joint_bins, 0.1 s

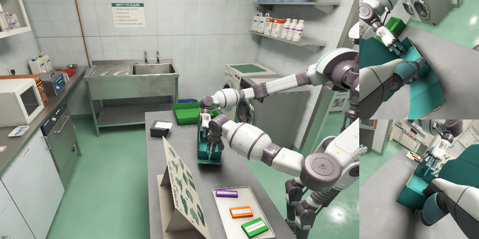R joints 58 33 -54 69 97 -68 -71, 737 -138 20, 3 12 -99, 5 99 13, 4, tips 23 49 150, 30 73 153, 6 75 153. L joints 65 35 -63 86 71 -75 -48, 718 141 77, 14 32 -94, -5 95 31, 0, tips 83 -118 99, 34 -101 130, 7 -107 139. Torso joints 562. Base. Camera 823 1062 843, 7 -87 -50, -100 -9 1

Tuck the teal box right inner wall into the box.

128 128 128 128 128 128 128 0 128 128 128 128 128 128 128 128 128 129 129 130 131 130 127 130 0 128 128 128 128 128 128 128 129 127 128 128 128 128
